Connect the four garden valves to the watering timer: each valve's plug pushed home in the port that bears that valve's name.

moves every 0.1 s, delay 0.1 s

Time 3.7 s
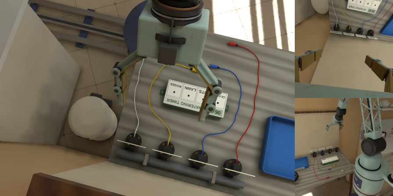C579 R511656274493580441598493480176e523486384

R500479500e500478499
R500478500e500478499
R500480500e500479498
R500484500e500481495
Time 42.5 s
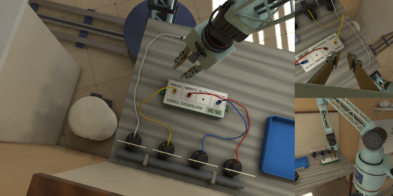C579 R534734326476597499447488584033e557535310

R495502516512511486500
R495503515511510485500
R496502510508507488500
R497501506504504493500
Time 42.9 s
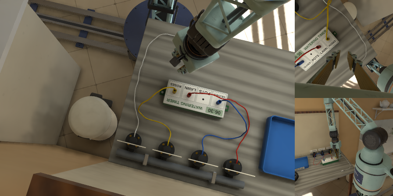C579 R532735331494599515456484588033e538534308

R499501503502503496500
R499502503502502497500
R497501504502502497500
R498500505502501498500
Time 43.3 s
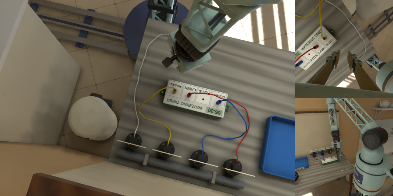C579 R531736333499598518458484589033e532535308

R499501504502501498500
R500502502501502497500
R500502501501502497500
R499501503500502497500
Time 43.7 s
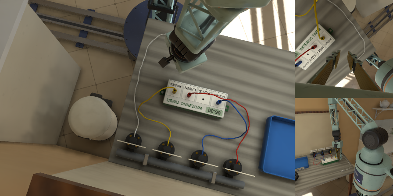C579 R531736334503598520459483590033e529536307

R499501503500502497500
R499501503500502497500
R498502507502503494500
R496504514504507489500
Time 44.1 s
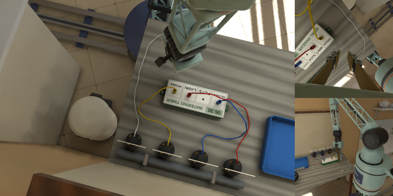C579 R531737336508597522461483591033e523537306

R493507519504510484500
R493508521504511482500
R495508523503511482500
R496509523502512482500
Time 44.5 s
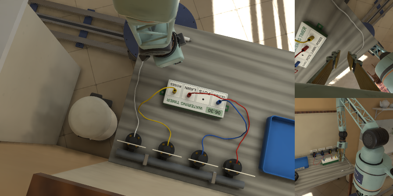C579 R528739344532592524471486595033e496546305

R496510524501512482500
R496510524500512483500
R497510524499513483500
R499510523499513484500
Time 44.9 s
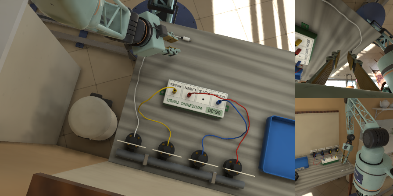C579 R527744354556581516485491598033e464563308

R499510523498513485500
R500509522497513486500
R500509522496514486500
R501508520496514486500
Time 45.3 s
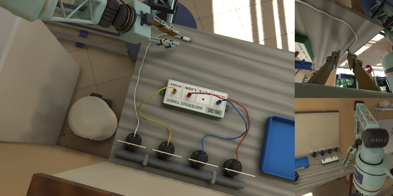C579 R527748363573568500503496600033e431585320

R502507519497514487500
R503507517497514488500
R503506515496514489500
R503505512496512491500
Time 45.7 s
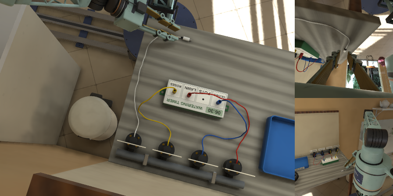C579 R528751370582553481523500597033e404610342

R502503508498509494500
R502501504499504497500
R501500501500501499500
hold
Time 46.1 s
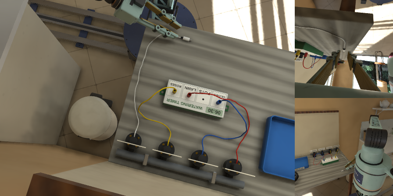C579 R529751372583548472531501595033e395620353

hold
R509506497501499500500
R518512493
R522514491501498500500
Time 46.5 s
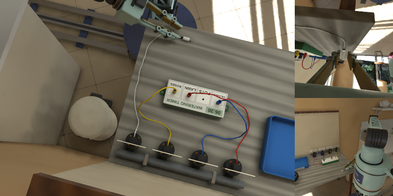C579 R532754370584548474530500595033e399624347

R518511494
R513509495
R509506497
R505503499
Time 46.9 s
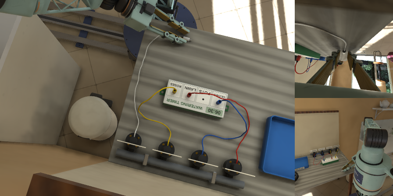C579 R538758368584548475529499596033e407629337

hold
hold
hold
R500500499500500500466
hold
